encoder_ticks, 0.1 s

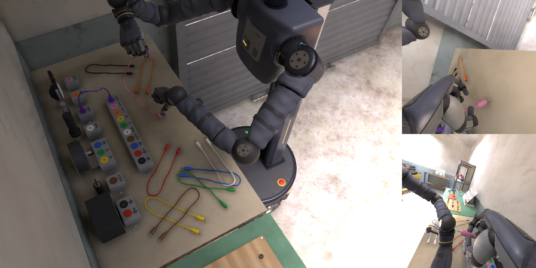R joints 57 31 -23 97 102 -90 -10, 491 -96 345, -23 43 -87, 34 88 34, 1, tips 18 34 106, 20 56 108, 7 45 62, -10 44 56, -22 42 51. L joints 53 21 -71 101 64 -56 -49, 474 -81 70, 41 -14 -90, 34 94 0, 15, tips 17 -26 107, 18 -68 108, 6 -43 74, -10 -40 66, -21 -39 60. Torso joints 757. Base. Camera 736 825 1214, -25 -51 -82, -90 44 0
2702,2403,1785,3157,3208,1029,1932,1,18,34,106,20,56,108,7,45,62,-10,44,56,-22,42,51,2651,2288,1242,3193,2778,1409,1486,15,17,-26,107,18,-68,108,6,-43,74,-10,-40,66,-21,-39,60,757,0,0,2048

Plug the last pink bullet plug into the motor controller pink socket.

2702,2403,1785,3157,3209,1029,1932,0,19,43,102,21,48,104,7,45,62,-10,44,55,-22,42,51,2632,2271,1231,3131,2788,1446,1428,15,17,-25,107,18,-68,108,6,-44,74,-10,-40,66,-21,-39,60,757,0,0,2048
